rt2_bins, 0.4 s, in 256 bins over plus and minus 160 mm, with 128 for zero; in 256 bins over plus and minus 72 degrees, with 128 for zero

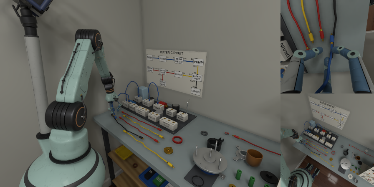R 360 282 61, 6 -8 -99, -76 64 -10, 28, tips 0 -22 146, 19 11 146, -19 11 147. Base. Camera -154 -593 590, 62 69 -38, 73 -68 -5

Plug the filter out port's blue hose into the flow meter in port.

0 109 110 111 91 107 143 205 128 128 128 128 128 128 128 128 128 128 128 128
